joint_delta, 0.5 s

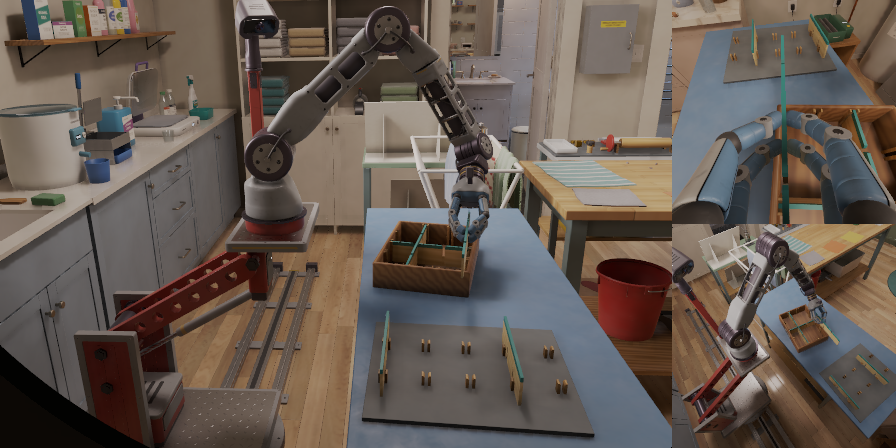R joints -3 40 109 123 -63 57, 745 -161 129, -14 -76 -63, -98 18 -1, 0, tips 18 -7 146, 18 8 147, -18 8 146, -18 -7 146. Torso joints 470. Base. Camera 537 -1489 620, -8 94 -33, 100 7 -2

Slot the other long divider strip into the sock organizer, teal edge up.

R383503511595451558500t500513494i500480490m500482491r500519491 B500500500
